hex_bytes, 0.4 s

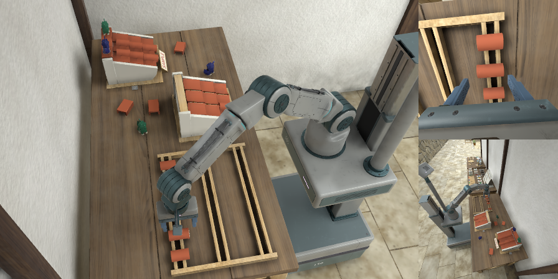R -83 1095 537, 1 100 0, -98 1 -17, 77. Base. Camera 1169, 0 79 62, 100 -1 0

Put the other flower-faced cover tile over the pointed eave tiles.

83581C8698008008004C9800800800
